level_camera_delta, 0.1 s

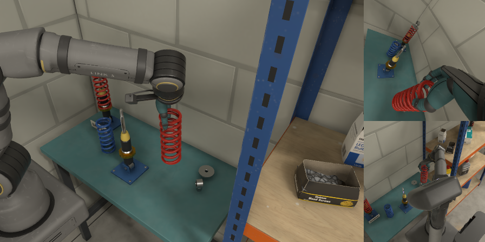R -37 433 554, 2 100 -4, -5 4 100, 34, tips 13 16 104, 18 60 105, 3 65 105. Base. Camera 785, 1 62 79, 100 -1 0

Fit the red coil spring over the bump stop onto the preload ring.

R460456535498482500485t500514497i499494499m501493498 B500500500
